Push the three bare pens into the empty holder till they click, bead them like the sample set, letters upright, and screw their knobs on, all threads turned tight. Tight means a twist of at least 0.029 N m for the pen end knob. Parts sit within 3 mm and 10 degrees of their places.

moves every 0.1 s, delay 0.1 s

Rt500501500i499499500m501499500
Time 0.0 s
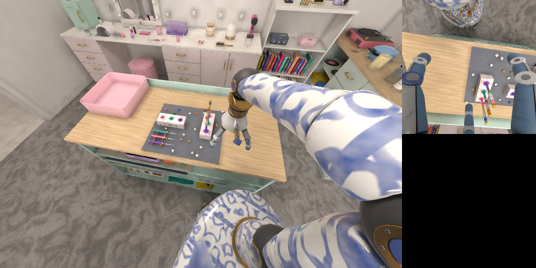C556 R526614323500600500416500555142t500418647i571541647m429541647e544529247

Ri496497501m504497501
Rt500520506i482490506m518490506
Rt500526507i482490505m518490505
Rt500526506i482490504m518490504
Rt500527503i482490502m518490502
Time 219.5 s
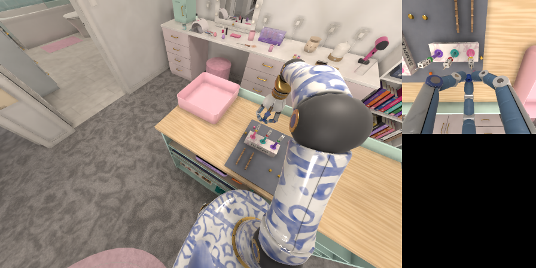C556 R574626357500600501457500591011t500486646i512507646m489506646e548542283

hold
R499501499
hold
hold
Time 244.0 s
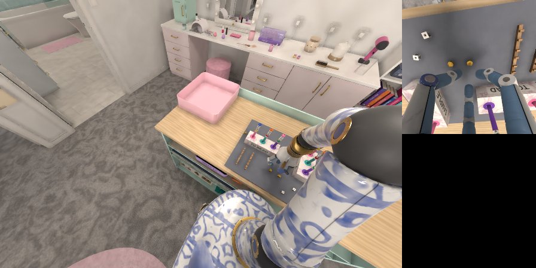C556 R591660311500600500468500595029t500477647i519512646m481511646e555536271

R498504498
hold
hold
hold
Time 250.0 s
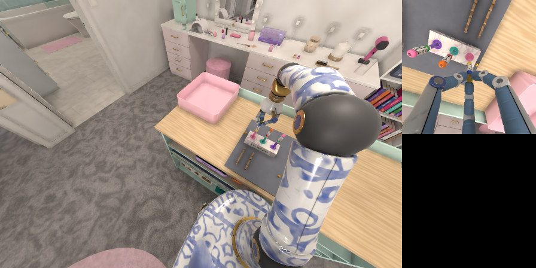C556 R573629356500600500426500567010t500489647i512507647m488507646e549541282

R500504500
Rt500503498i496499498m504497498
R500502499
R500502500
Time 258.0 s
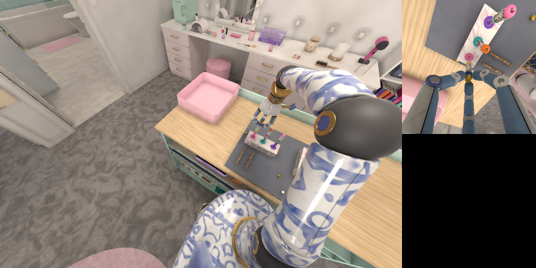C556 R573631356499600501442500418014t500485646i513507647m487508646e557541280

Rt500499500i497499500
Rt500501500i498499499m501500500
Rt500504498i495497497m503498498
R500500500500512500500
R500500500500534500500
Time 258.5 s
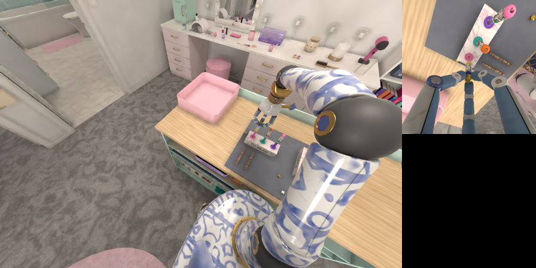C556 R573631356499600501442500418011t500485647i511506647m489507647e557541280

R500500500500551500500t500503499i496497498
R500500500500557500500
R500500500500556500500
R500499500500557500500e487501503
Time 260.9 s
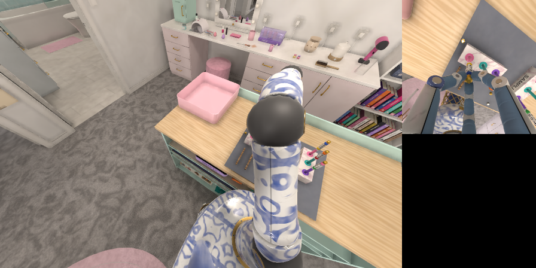C556 R573631356498600501578502437011t500487647i511507647m489507646e531548289

R499500500500556500500
R499500499500556501500e485512508
R500500499500557501500
R499500500500557500500
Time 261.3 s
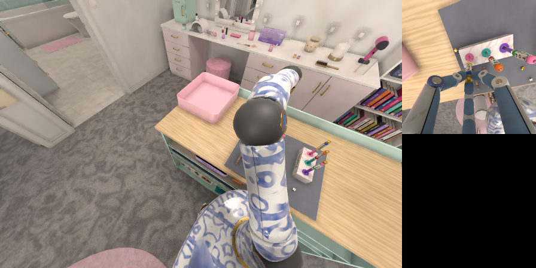C556 R573631356499600501506501400011t500486647i511506647m489506646e525552292

R499500500499545500500
R500500500499522500500
R500500500500506500500m502499499
hold
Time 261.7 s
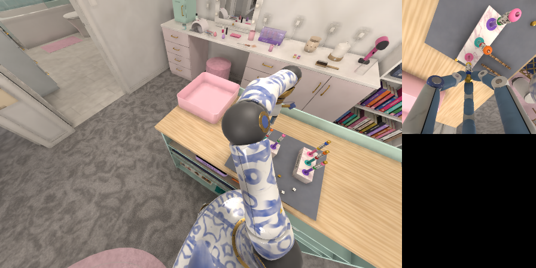C556 R573631356499600501448500415011t500486647i511506647m489506646e521556294

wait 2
Rt500502499i498499499m501499499
Rt500499500i500499500m500499500
Ri501501500m499500500
Rt500498500i502501500m498501500
Rt500498500i502502500m498502500
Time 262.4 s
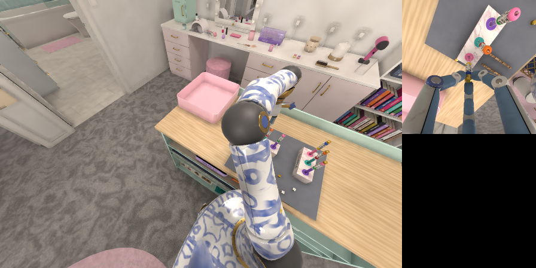C556 R572631356499600501448501415012t500485647i512506647m488506646e521556294

Rt500497500i502502500m497502500
Rt500497500i504503500m496502500
Rm497502500
hold
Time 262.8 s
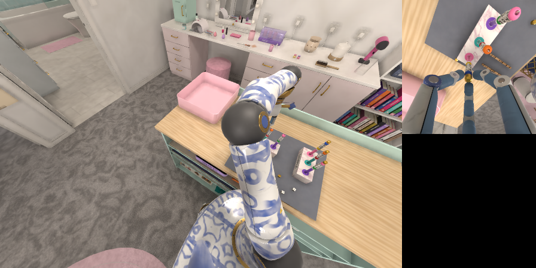C556 R572631356499600501448501415020t500481647i515509647m485508646e521556294

hold
R500499500500488500500
R500499500500466500500
R501499500500450500500
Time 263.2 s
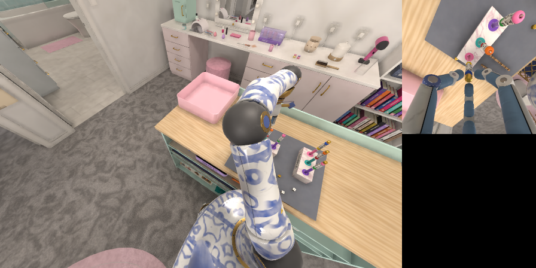C556 R572631356499600501453501412023t500480647i517510647m484509646e521556294

R501500500500444500500e513489494
R501500500500443500500
R500500500500443500500
R500499500500443500500
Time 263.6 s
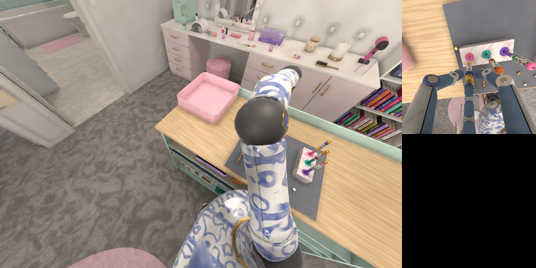C556 R573631356498600500528501404023t500480647i517510647m484510646e527551291

R500499500500443500500
R500499500500443500500e512493494
R500500500501443500500
R500500499500443500500
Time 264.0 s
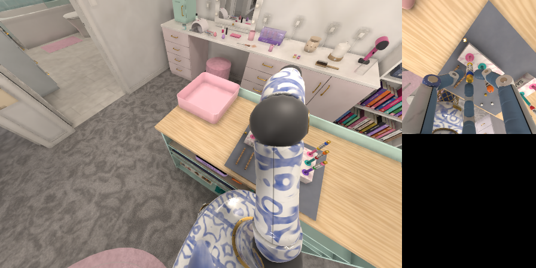C556 R572631356499600500594501465023t500480647i517510647m484510646e533548289

R501500499500443500500
R501499500500443500500
R500499500500443500500e509496497
R499499500500443500500
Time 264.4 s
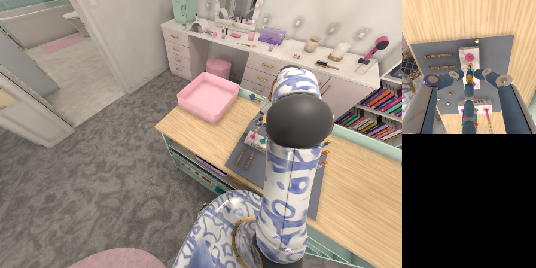C556 R573631356499600500589501546023t500480647i517510647m484510646e539545286

R500500500500443500500
R501500500500443500500
R500500500500443500500
R499500500500444500500
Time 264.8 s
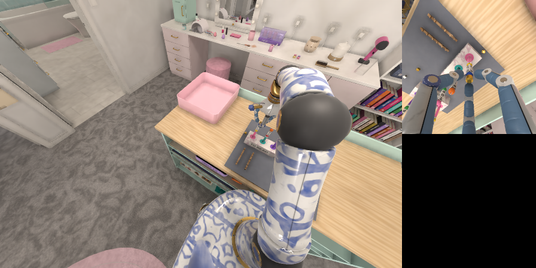C556 R573631356500600500526500597023t500480647i517510647m484510646e543544285

R500500500500443500500
R501499500500443500500e507499497
R500499500500443500500
R499500500500444500500
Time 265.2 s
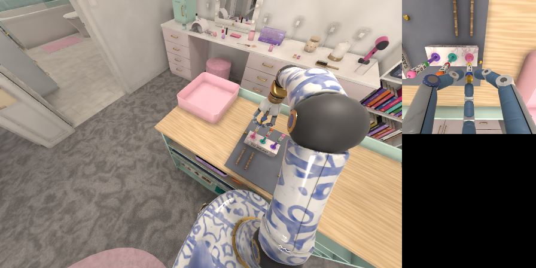C556 R573631356500600500455500589023t500480647i517510647m484510646e547542283

R501500499500443500500
R501500499500443500500
R500500500500443500500
R500500500500443500500
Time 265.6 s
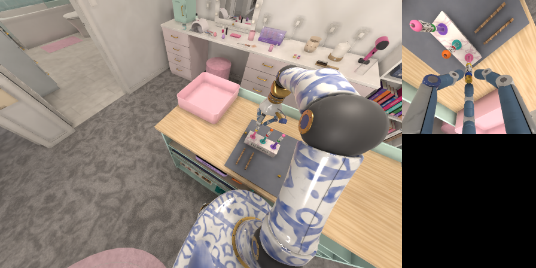C556 R573631356500600500404500528023t500480647i517510647m484510646e552542282

R500499500501443500500
R500499500501443500500e506499497
R500500500500443499500
R500500500500455499500
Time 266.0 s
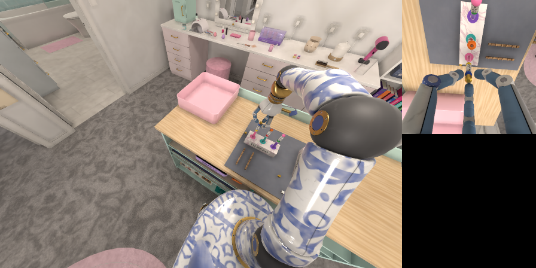C556 R573631356499600501420500440023t500480647i517510647m484510646e555541281

R500500500500477500500
hold
hold
hold
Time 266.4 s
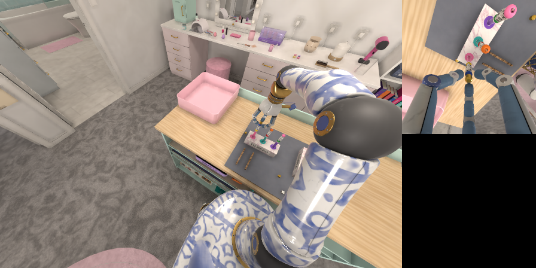C556 R573631356499600501442500418023t500480647i517510647m484510646e557541280

Rt500506499i494497499m504498500
hold
Rt500506499m504498500
Rt500505500i496497500m504498500
Rt500499500i498499500m504498500
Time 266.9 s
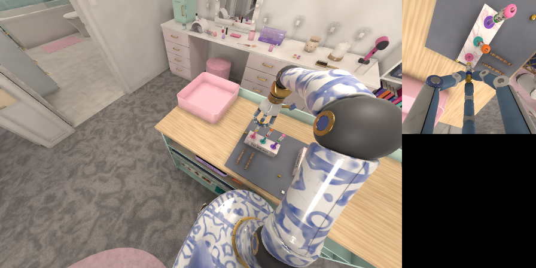C556 R573631356499600501442500419013t500486646i512507646m487508646e557541280

Ri501500500m504498500
Rt500503499i497498499m502499499
Rt500506498i496497498m502498498
R500500500500512500500t500505499i495497498m502498498
R500500500500534500500m503498498
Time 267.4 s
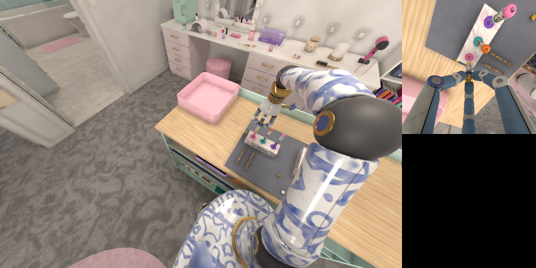C556 R573631356499600501442500419011t500486647i512507647m489507647e557541280

R500499500500551500500
R500499500500556500500
R500500499500557500500
R500500499500557500500
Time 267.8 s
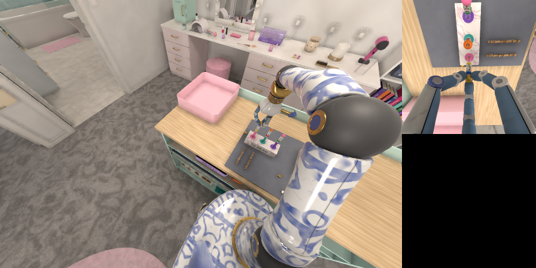C556 R573631356500600501405500469010t500487647i511507647m489507646e554541281

R500499500500557500500
R500499500500557501500e488501504
R500499500500557500500
R500500500500557500500
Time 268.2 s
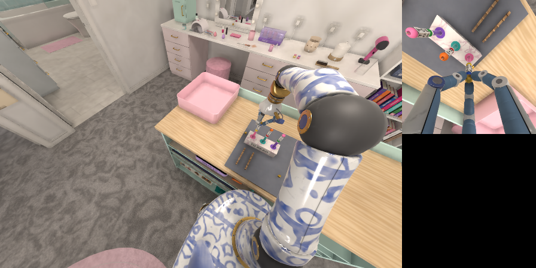C556 R573631356500600500408500539010t500487647i511507647m489507646e550542282

R500500499500557500500
R500499499500557501500i496499498
R500499500500557500500m503499499
R500500500500557500500
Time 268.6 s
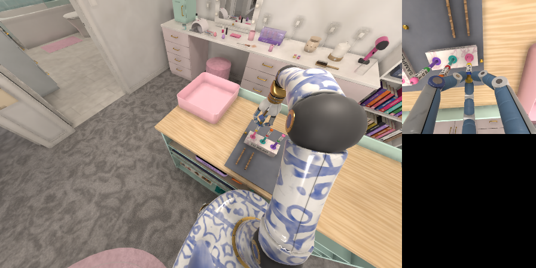C556 R573631356500600500477500597010t500487647i511507647m489507646e546543284

R499500499500557500500e487504505
R500500499500557501500
R500500500500557500500
R500499500500556500500
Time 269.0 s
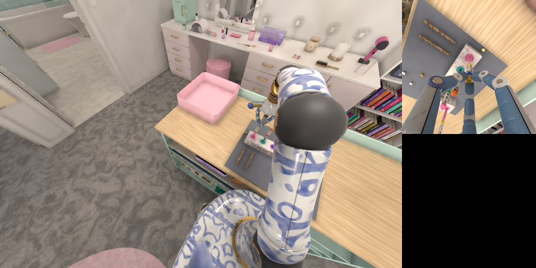C556 R573631356499600499548501588011t500487647i511508647m489508647e541544285

R500500500500557500500m503497498
R500500500500558500500e486505505
R500499499500556500500
R499500499500557500500
